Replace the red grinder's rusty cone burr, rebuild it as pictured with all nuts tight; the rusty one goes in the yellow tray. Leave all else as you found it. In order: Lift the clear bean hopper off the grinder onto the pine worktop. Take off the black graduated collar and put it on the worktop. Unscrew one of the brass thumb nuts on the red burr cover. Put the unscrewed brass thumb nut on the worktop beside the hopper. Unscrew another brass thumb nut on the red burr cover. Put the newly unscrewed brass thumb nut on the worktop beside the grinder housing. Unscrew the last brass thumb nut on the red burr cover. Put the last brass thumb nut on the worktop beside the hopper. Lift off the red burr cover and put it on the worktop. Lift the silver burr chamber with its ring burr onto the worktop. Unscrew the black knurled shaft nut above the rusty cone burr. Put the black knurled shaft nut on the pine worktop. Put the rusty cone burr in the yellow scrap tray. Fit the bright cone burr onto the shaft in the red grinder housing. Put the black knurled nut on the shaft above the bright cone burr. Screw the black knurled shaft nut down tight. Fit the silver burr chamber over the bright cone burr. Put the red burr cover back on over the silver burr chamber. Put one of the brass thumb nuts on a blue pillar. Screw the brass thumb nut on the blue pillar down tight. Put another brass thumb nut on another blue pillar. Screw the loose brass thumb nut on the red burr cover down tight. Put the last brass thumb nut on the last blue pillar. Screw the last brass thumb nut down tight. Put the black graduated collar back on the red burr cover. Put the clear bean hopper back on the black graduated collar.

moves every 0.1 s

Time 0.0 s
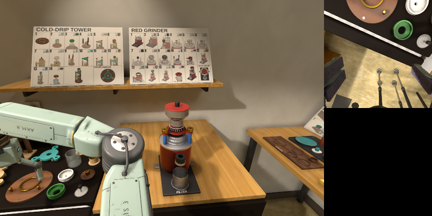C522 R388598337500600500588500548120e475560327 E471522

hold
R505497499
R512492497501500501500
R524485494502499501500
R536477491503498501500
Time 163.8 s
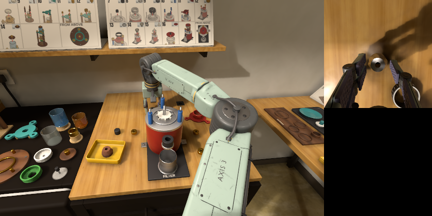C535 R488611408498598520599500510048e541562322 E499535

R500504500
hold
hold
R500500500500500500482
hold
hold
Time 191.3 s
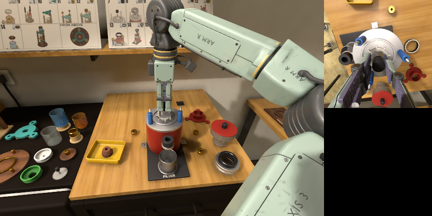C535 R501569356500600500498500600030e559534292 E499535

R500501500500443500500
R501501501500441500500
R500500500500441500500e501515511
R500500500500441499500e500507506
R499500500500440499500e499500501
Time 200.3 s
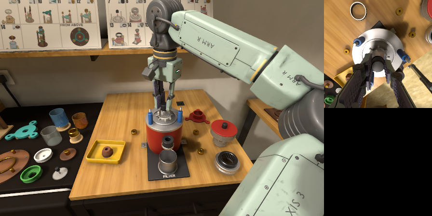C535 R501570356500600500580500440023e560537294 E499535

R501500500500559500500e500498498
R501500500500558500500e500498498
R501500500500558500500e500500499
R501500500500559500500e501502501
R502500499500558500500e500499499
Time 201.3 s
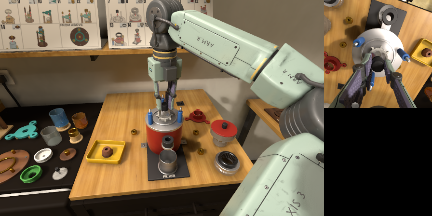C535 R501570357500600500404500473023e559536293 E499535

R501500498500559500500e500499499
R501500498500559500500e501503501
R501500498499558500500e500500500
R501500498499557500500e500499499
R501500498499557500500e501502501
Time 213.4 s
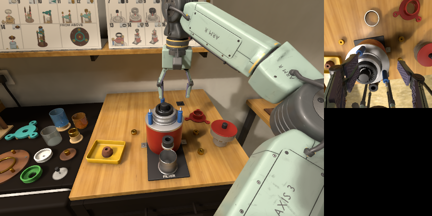C535 R511565368499600500600501493074e557538298 E499535

R541504541500504499500
R539510540501504499500
R538516539501504499500
R535525535501505499500
R532534532501505499500
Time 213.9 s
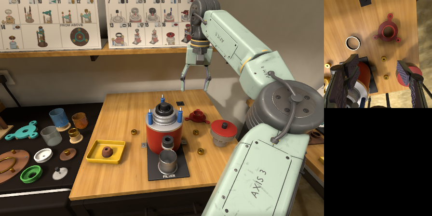C535 R530570387500600499599500486074e552543307 E499535

R526543527501505499500
R519548521501504500500
R513553514501504500500
R508553508501504499500
R503541504
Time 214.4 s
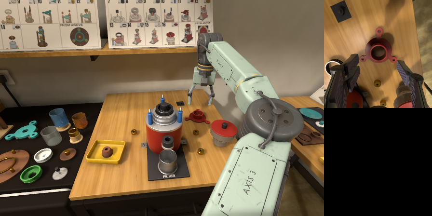C535 R541596398500600500597500477074e554556311 E499535

R501528502500501500500
R500513500
hold
hold
hold
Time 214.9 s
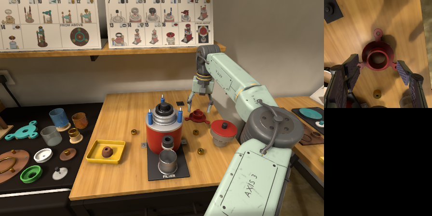C535 R542604398500600500597500476074e556560311 E499535

R500507501501501500484
R500514501
R500517500
R500515500
R500509500
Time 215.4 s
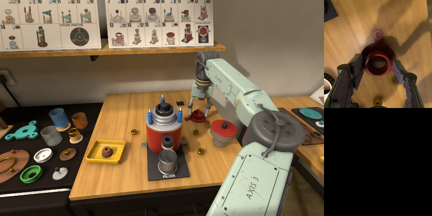C535 R542610399500600501597500475058e558562310 E499535

hold
hold
R500500500500500500483
hold
hold
hold
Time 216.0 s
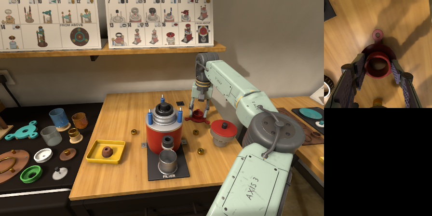C535 R542611399500600501597500475048e558563310 E499535

hold
hold
hold
R499500500500500500490
hold
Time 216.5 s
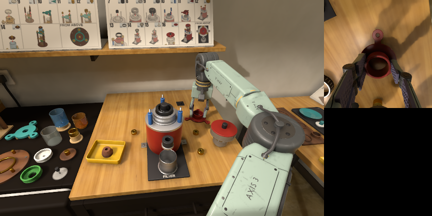C535 R542611399500600501597500475047e558563310 E499535

hold
hold
hold
hold
R500490500
R500478500500499500500
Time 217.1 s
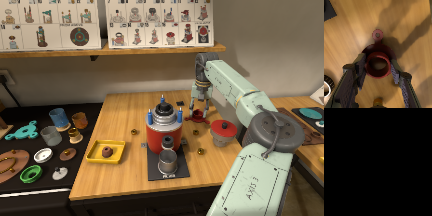C535 R542611399500600500597500475047e557562310 E499535

R500461500500497500500
R500450499500496500500
R497443497500495500500
R494443493500494500500
R488446488500494499500
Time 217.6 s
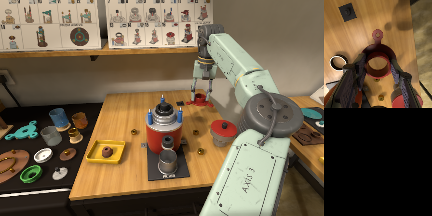C535 R540584397500600501599500483047e551550311 E499535

R483450482500493500500
R475457475500493500500
R470464469499493500500
R466474465499493500500
R463483462499493500500e510486480
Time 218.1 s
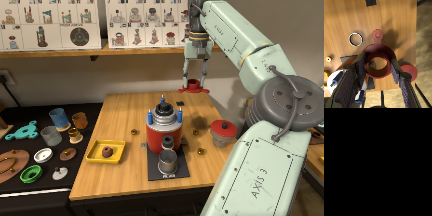C535 R527563383500600501600500496047e551539304 E499535

R461491459499494501500
R459495458499494501500
R460499459499494501500
R463501462499495501500
R471502470499496501500
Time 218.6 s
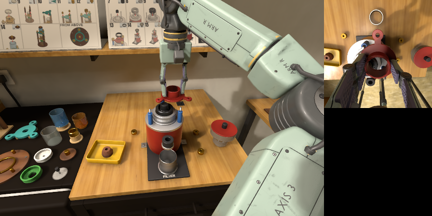C535 R506560362501600501600499507047e556535296 E499535

R480502480499497501500
R490502490
hold
hold
hold
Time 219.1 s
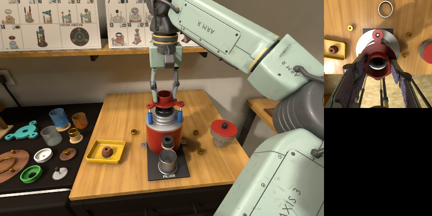C535 R501561357500600500600500509047e557535295 E499535

R500502500
R500505500
R500506500
R500506500
hold
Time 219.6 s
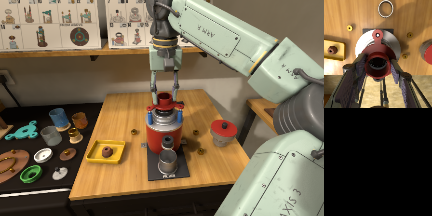C535 R501563357500600500600500509047e558536295 E499535

hold
hold
R500503500
R500506500
R500507500
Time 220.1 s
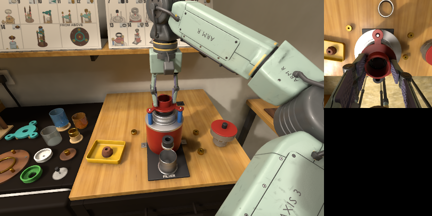C535 R501565357500600500600500509047e558537295 E499535

R500506500e501499498
R500504500
hold
hold
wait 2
R500500500500500500511
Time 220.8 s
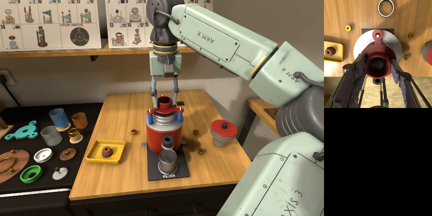C535 R501566357500600500600500509047e559536295 E499535

hold
hold
hold
hold
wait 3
R500491500
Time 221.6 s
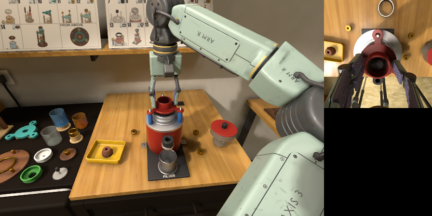C535 R501566357500600500600500509058e559536295 E499535

R499482500
R493481503
R485487507500501500490
R471497513
R459506518500501499500
